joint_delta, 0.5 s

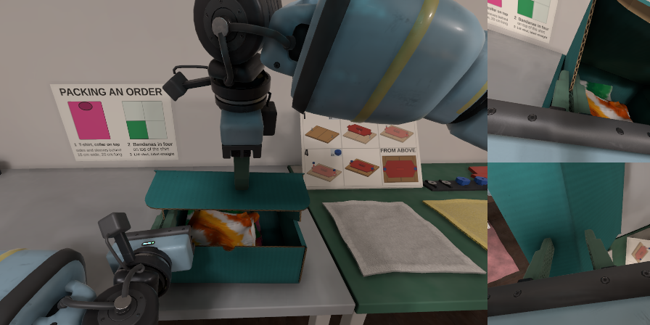R joints 152 8 -83 76 -85 99 -23, 570 4 237, 32 0 -95, 95 3 32, 46. L joints 128 37 -104 129 -4 -97 106, 596 144 130, 100 8 -2, 8 -99 8, 3. Torso joints 257. Base. Head 0 24. Camera 251 0 392, 91 0 -41, 0 -100 0

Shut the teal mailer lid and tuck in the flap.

R492504482509476471502499 L501502501505498504501501 B500500500
